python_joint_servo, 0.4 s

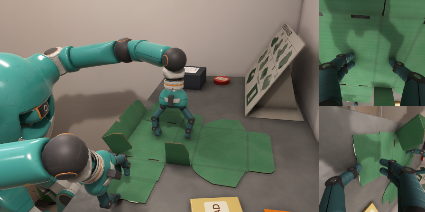R joints 108 83 -72 84 132 -74 -68, 576 -239 887, 1 61 -79, 1 79 61, 41, tips 0 -32 146, 12 26 147, -12 26 147. L joints 126 36 -80 52 107 -88 -136, 644 28 870, -3 -16 -99, 100 0 -3, 80, tips 0 49 145, 12 -48 147, -12 -48 147. Torso joints 330. Base. Camera 829 -660 1321, -28 85 -44, 96 28 -7
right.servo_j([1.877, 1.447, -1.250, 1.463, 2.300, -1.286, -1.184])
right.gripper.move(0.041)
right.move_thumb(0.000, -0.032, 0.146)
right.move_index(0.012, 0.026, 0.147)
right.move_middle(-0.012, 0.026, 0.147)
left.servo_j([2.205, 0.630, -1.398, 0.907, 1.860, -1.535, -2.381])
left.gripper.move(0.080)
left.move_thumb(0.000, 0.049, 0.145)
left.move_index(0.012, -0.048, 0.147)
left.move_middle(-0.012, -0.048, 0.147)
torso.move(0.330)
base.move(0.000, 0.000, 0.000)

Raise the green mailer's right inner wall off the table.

right.servo_j([1.901, 1.435, -1.232, 1.455, 2.306, -1.310, -1.157])
right.gripper.move(0.027)
right.move_thumb(0.000, -0.023, 0.145)
right.move_index(0.012, 0.025, 0.147)
left.servo_j([2.182, 0.617, -1.403, 0.888, 1.862, -1.527, -2.399])
left.gripper.move(0.079)
left.move_thumb(0.000, 0.048, 0.146)
left.move_index(0.012, -0.047, 0.147)
